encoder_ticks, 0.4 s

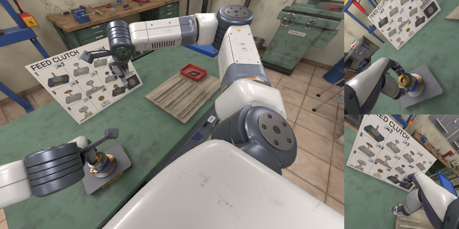R joints 109 58 -105 111 65 -71 69, 577 -268 193, 0 0 -100, 98 -19 0, 69, tips 15 5 124, 24 89 126, 6 89 125, -10 40 66, -22 39 60. L joints 95 20 -101 132 52 -90 108, 399 -7 116, 0 -1 -100, -99 12 0, 41, tips 15 -19 124, 24 -75 126, 7 -75 125, -10 -40 66, -21 -39 60. Torso joints 702. Base. Camera 99 -57 547, 41 -47 -78, -75 -66 0
3285,2706,849,3314,2787,1236,2836,69,15,5,124,24,89,126,6,89,125,-10,40,66,-22,39,60,3129,2273,901,3547,2636,1018,3278,41,15,-19,124,24,-75,126,7,-75,125,-10,-40,66,-21,-39,60,702,0,0,2048

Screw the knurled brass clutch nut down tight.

3283,2705,848,3314,2785,1238,2839,69,15,4,124,24,89,126,6,90,125,-10,40,66,-21,39,59,3212,2076,845,3365,2959,850,3827,35,15,-23,124,24,-69,126,7,-70,125,-10,-40,66,-21,-39,60,704,0,0,2048
